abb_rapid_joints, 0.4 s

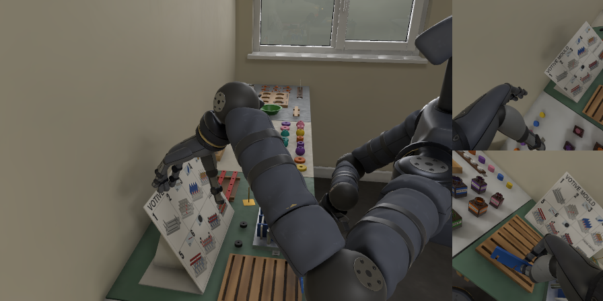R joints 46 10 -89 120 12 -93 71, 334 97 92, 0 0 -100, 89 46 0, 0, tips 15 38 125, 16 54 126, 7 43 70, -10 40 63, -22 40 57. L joints 92 85 -59 116 86 -88 30, 449 400 426, 0 0 -100, -100 0 0, 96, tips 15 12 123, 21 -106 124, 4 -106 125, -13 -107 122, -28 -104 102. Torso joints 753. Base. Camera 42 937 813, 48 -78 -41, -85 -52 -1
T_ROB_R: MoveAbsJ [46.0,10.4,-89.3,119.9,11.9,-93.0,70.9], vmax, fine, tool0;
T_ROB_R: g_MoveTo 0.0;
T_ROB_R: Set_thumb [15.2,38.1,124.5];
T_ROB_R: Set_index [16.4,53.9,126.3];
T_ROB_R: Set_middle [6.6,43.4,70.2];
T_ROB_R: Set_ring [-10.2,40.0,62.5];
T_ROB_R: Set_little [-21.7,39.6,56.6];
T_ROB_L: MoveAbsJ [92.3,85.1,-59.3,115.9,85.8,-87.7,30.1], vmax, fine, tool0;
T_ROB_L: g_MoveTo 96.0;
T_ROB_L: Set_thumb [15.1,12.0,123.1];
T_ROB_L: Set_index [21.1,-105.7,124.2];
T_ROB_L: Set_middle [4.0,-106.2,125.3];
T_ROB_L: Set_ring [-12.5,-106.9,121.5];
T_ROB_L: Set_little [-28.1,-104.4,102.2];
Set_torso [752.7];
Set_base [0.0,0.0,0.0];

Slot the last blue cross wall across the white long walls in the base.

T_ROB_R: MoveAbsJ [56.2,28.8,-81.0,126.3,36.2,-72.8,45.8], vmax, fine, tool0;
T_ROB_R: Set_thumb [16.0,43.7,122.9];
T_ROB_R: Set_index [17.5,48.3,124.5];
T_ROB_R: Set_middle [6.6,43.4,69.9];
T_ROB_R: Set_ring [-10.3,40.0,62.5];
T_ROB_R: Set_little [-21.3,39.6,57.0];
T_ROB_L: MoveAbsJ [92.3,85.2,-59.3,115.9,85.9,-87.7,30.0], vmax, fine, tool0;
